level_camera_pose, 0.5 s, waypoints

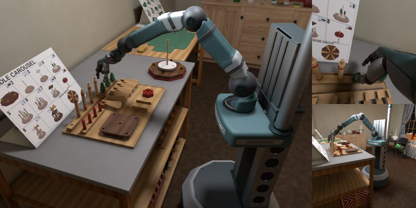R -289 620 1163, -24 94 -22, -71 -2 70, 23, tips 15 21 125, 16 73 126, 6 44 74. Base. Camera 1486, 0 56 83, 100 1 0
R428655541476594478429498570023t500500500i500500500m500500500 B500500500

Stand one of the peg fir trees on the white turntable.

R428664541476594478429498570005t500511500i500486500m500500499
